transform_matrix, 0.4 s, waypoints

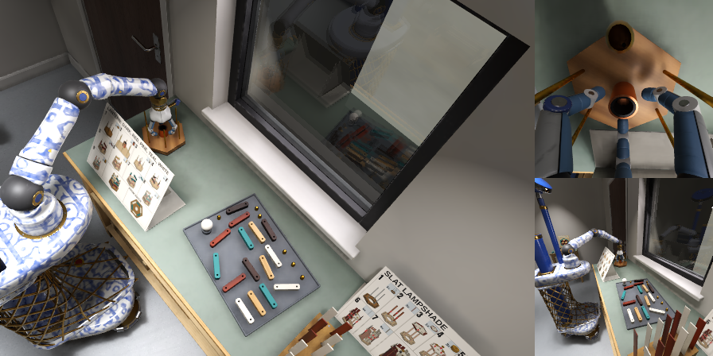R 640 134 66, 0 1 -100, -47 -88 -1, 57, tips 0 -39 146, 31 19 146, -31 16 147. Base. Camera 64 -828 1423, 47 30 -83, 71 -69 15
matrix: 0.883 -0.470 0.003 0.640 -0.470 -0.883 0.008 0.134 -0.001 -0.009 -1.000 0.066; gripper: 0.057; thumb: 0.000 -0.039 0.146; index: 0.031 0.019 0.146; middle: -0.031 0.016 0.147
base: 0.000 0.000 0.000

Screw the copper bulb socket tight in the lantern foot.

matrix: 0.889 -0.457 0.005 0.639 -0.457 -0.889 0.006 0.134 0.002 -0.008 -1.000 0.072; gripper: 0.064; thumb: 0.000 -0.039 0.147; index: 0.034 0.020 0.147; middle: -0.035 0.021 0.146
